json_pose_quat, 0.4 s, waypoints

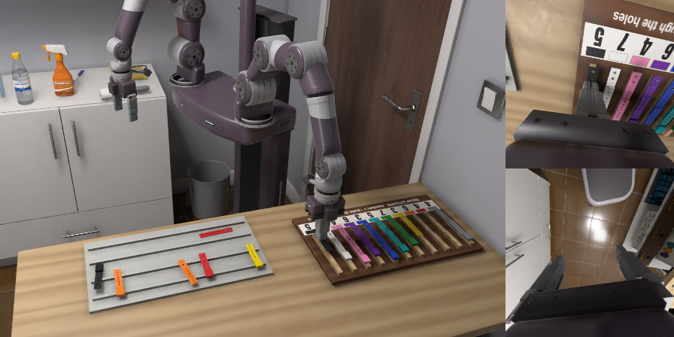R 307 -202 179, 1 0 -100, 0 100 0, 94. L 139 576 55, 1 1 -100, -93 38 0, 2. Base. Camera 1026 1266 950, -57 -63 -53, -76 65 3
{"right": {"position": [0.307, -0.202, 0.179], "rotation": [0.003, 0.000, 1.000, -0.002], "gripper": 0.094}, "left": {"position": [0.139, 0.576, 0.055], "rotation": [0.004, -0.558, 0.830, 0.001], "gripper": 0.002}, "base": [0.000, 0.000, 0.000]}

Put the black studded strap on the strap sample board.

{"left": {"position": [0.140, 0.574, 0.054], "rotation": [0.002, -0.559, 0.829, 0.001], "gripper": 0.000}}
